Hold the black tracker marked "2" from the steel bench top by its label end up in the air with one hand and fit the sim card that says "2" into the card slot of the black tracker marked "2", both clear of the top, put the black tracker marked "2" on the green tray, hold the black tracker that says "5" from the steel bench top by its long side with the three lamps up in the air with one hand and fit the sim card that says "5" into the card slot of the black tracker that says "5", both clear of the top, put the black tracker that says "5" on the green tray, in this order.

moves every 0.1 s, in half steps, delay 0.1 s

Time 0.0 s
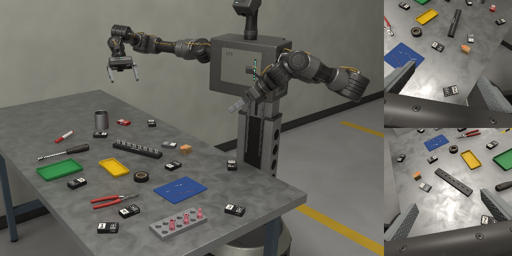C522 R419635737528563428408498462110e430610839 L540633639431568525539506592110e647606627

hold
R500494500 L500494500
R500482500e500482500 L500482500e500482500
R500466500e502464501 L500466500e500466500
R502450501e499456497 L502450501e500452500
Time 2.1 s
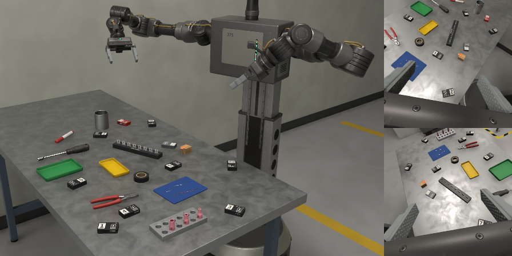C522 R420612736529563428408498461110e430586838 L542610639431568524538506592110e649583628

R506498500 L506498502 B474499545
B467498558
L511496504 B462498567
R506496502 B460498568
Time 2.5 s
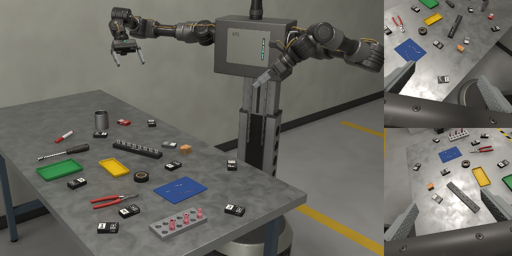C522 R432612724539563433414498449110e428587829 L566610645428568515526506596110e669583644

L499500502 B461498566
B466498560
B473499547
L497500497 B482499529
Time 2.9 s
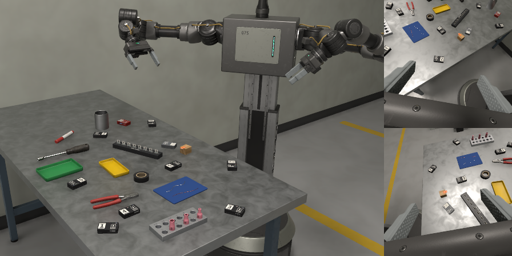C522 R451611712550563441425498434110e427587813 L598609659426567501507507600110e699583679

R495502496 L495502496 B492500512
R492504497 L491502495
R492504497
hold
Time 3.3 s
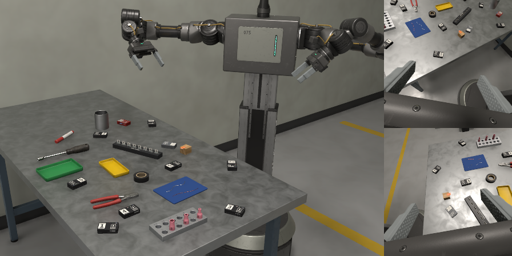C522 R454612710552563443428498431110e427586810 L602610662426568499504506600110e706583689

hold
hold
hold
hold
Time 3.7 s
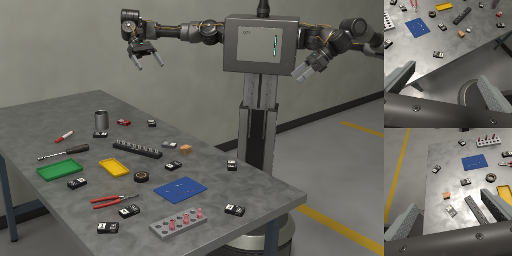C522 R454611711552563443428498431110e427586810 L602609663426567499504506600110e706583689

hold
hold
hold
R501506498502502501460 L496508501500494500466
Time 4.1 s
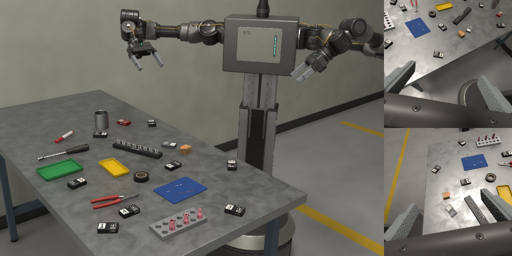C522 R454612710552563443427498431110e427586810 L602609662426568499504506600110e706583689

R499514496506504500460 L484520499503488499500
R496532488511508498460 L468540493505478498500
R492546480516512497460 L455556491506468496500
R490560475520514496460e495530454 L446568490506462496500
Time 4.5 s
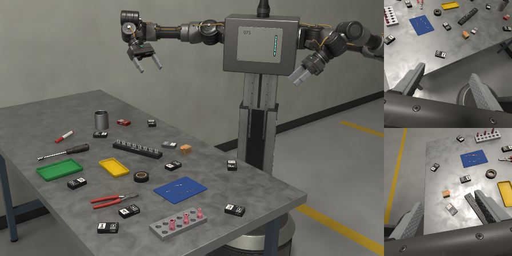C522 R453617708550566445424503435076e427590805 L597616661428569491490504599076e703586686

R490566475524516498460e496520452 L444568491506460496500
R490568475526518498460e499512455 L446570490506460496500
R492568474524518498473e499512455 L448570492506460494500
R491568476525518496500e501512456 L448570492506460494500
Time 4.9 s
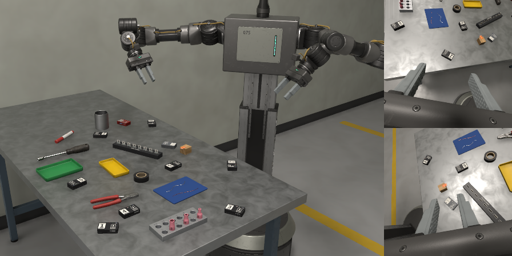C522 R451630703546574451418515445020e427594796 L586630659435572475464500593076e691591679

R490568475525518496500e501508454 L446570492506460494500
R490568475524518498500e501502454 L446570492506460496500
R490568473524518498500e503500450 L448570492506460496500
R492568474526518498500e506502447 L449570493506460496500e397502475
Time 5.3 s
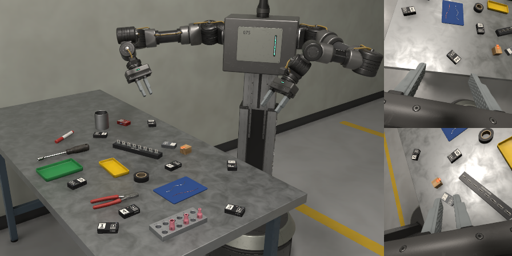C522 R450642699543580458413524457020e427595790 L577642658445575464443497582076e677595674

R491566476526518498500e506500445 L449570493506460494500e389490478
R491566476524518498500e509498444 L449570493506458494500e379484481
R490566475524518498500e512498443 L449570495508458494500e374480492
R491566476524518498500e514502437 L449570495506460494500e374484496
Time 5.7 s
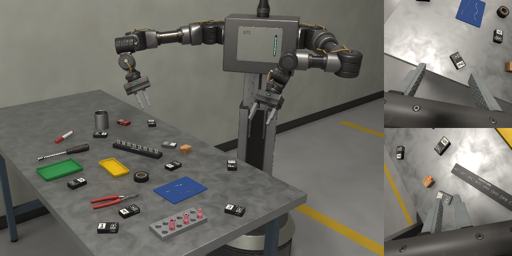C522 R448657693540586468409533475020e429595776 L565658656461579454420496561076e650594669

R491566476524518498500e517504434 L449568495506460494500e371486506
R491566476524518498500e522506431 L451570496506460494500e373498513
R491566476526518498500e527510423 L451570496506460496500e376504527
R491566476526518498500e533510418 L450570497508460496500e382514535
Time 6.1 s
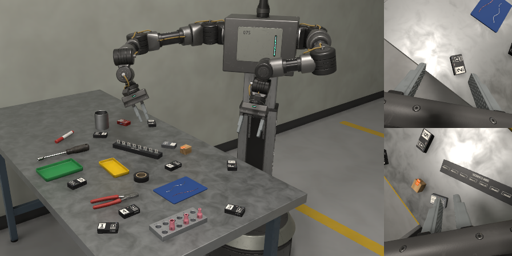C522 R446670689538590479408537492020e433596762 L555672655477583449407497537076e625593671

R493566477524518498500e540510416 L450568497508460496500e385528538
R493560478522516497500e545510420 L452566498506460494500
R496552482520514498500e545514420 L456564499506464494500
R497538484515512499500e541510438 L464550500506472496500
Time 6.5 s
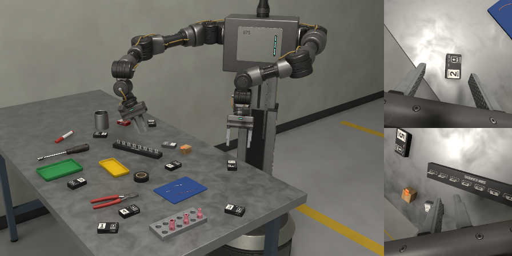C522 R445681685538592488408539507020e439598749 L547684654492585449401499514076e609598677

R497524490 L478534501503482499500
R499508496504504501500 L491516501502490501500
hold
L499498502500500500500
